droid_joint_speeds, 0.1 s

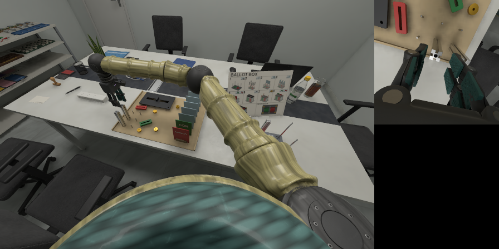R joints 87 2 93 67 -94 -92 5, 827 218 175, 0 -1 -100, -87 50 0, 42. Torso joints 623. Base. Head -15 51. Camera 123 -20 716, 61 -16 -78, -26 -97 0

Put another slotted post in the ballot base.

[-0.14, 0.04, -0.03, 0.03, -0.10, 0.13, -0.01, 0.62, 0.001, 0.000, 0.000, 0.00, 0.00, 0.00]
